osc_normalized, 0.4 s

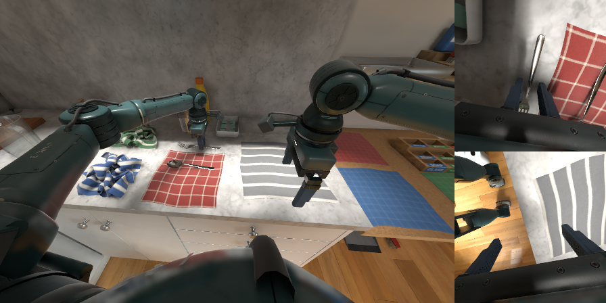R 360 -86 1074, 1 1 -100, 99 11 1, 110. L 597 234 933, 1 1 -100, -99 -13 -1, 28. Base. Head 12 42. Camera 111 17 1359, 73 15 -67, 21 -98 0

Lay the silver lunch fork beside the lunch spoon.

[0.000, 0.000, 0.000, 0.000, 0.000, 0.000, -1.00, 0.005, 0.000, -0.006, 0.000, 0.000, 0.000, 0.59, 0.000, 0.000, 0.000, 0.000, 0.000]
